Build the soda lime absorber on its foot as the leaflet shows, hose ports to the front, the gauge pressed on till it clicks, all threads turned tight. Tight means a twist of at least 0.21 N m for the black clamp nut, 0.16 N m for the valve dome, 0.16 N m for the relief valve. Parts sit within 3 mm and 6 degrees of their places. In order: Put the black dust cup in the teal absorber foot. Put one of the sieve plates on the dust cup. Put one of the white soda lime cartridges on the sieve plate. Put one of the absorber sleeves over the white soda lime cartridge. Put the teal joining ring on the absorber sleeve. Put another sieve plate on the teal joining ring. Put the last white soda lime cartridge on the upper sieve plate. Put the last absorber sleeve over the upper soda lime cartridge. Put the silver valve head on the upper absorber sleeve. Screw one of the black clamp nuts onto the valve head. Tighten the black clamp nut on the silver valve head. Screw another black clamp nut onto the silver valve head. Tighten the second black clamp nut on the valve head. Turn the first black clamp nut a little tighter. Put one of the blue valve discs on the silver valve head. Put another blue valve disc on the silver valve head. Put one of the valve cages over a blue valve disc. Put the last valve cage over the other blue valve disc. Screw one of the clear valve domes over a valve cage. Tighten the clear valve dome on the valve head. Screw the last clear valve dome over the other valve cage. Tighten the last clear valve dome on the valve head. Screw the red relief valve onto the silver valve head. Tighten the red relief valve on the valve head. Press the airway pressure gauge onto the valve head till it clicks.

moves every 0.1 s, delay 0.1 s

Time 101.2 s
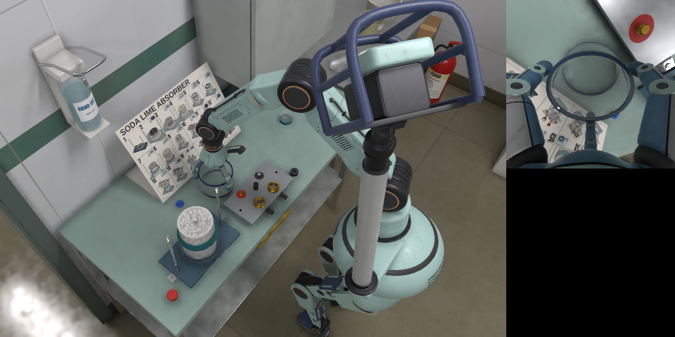C554 R469802469500600500461500408117t500433647i557533647m442533647e530682447

Rt500503500i501500500
Rt500504501i494496501m507496501
Rt500511501i485491501m517490501
Rt500517501i475485500m525485500
Rt500517501m524486500
Rm524487500
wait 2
R500490500
R499479499
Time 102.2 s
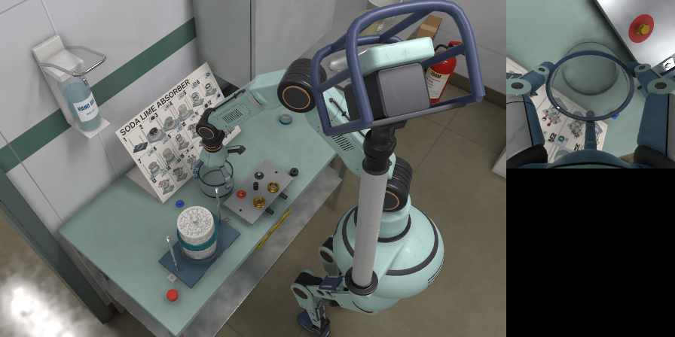C554 R469800469500600500461500408113t500434647i555531647m443532647e530681447

R497471494
R494467489
R488464480
R483463473
R482462469
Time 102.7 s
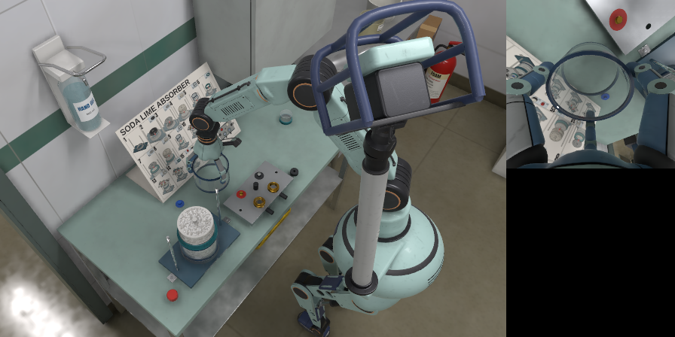C554 R464782461500600500461500408113t500434647i555531647m443532647e535675441

R481461467
R482461465
R484463463
R487466460
R490469457
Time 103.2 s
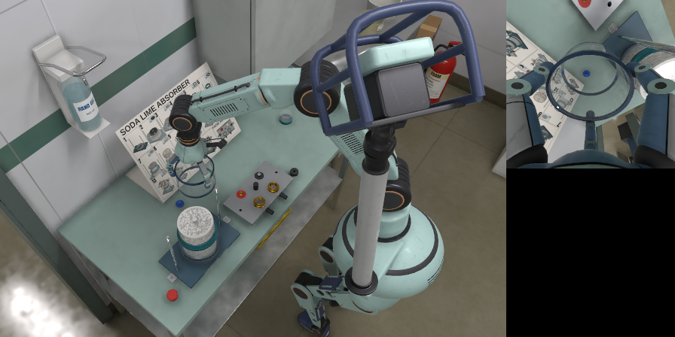C554 R455762441500600501461500408113t500434647i555531647m443532647e536672432

R494475454
R499482454499500499500
R504488454
R508495456
R510501464
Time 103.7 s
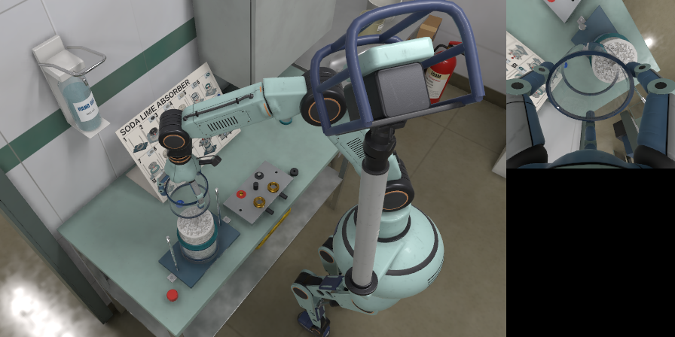C554 R455753416500600500461500408113t500434647i555531647m443532647e538669423

R510506472
R507510483
R504512491
R502508496
hold
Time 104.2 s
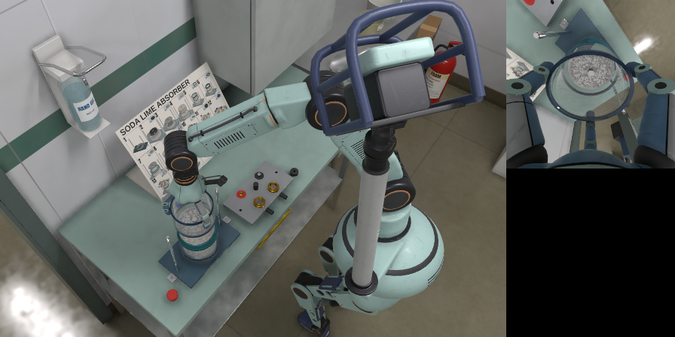C554 R458758407501600500461500408113t500434647i555531647m443532647e539669421

hold
hold
R500500500
R500502500
R501504500
R501505500
